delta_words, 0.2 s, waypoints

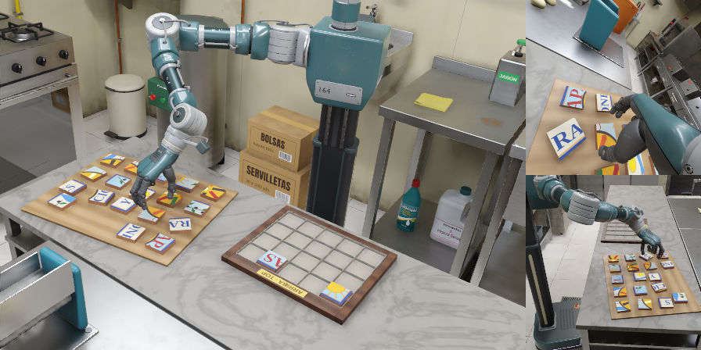R -222 822 1202, 0 100 -1, -80 -1 -60, 62, tips 15 8 124, 23 85 126, 7 85 125, -10 40 66, -21 39 59. Base. Camera 897, 3 52 85, 100 -6 0

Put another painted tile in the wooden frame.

R left 54 down 4 away 28 ccw 13 open 1t500500500i500500500m500500500r500500500l500500500 B500500500
